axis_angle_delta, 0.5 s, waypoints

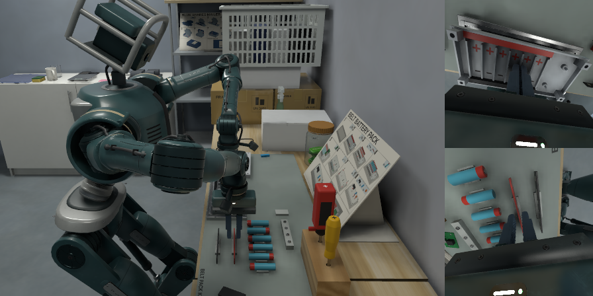R 351 -189 58, 0 0 -100, -100 -1 0, 13. L 330 67 67, -1 0 -100, 1 -100 0, 2. Base. Camera 355 -1007 643, -4 92 -38, 100 3 -1

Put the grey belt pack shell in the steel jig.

right position: 0.0 0.0 0.0
left position: -0.1 -0.1 -1.3; rotation: -0.80 0.59 -0.13 0.3; gripper: 0.0
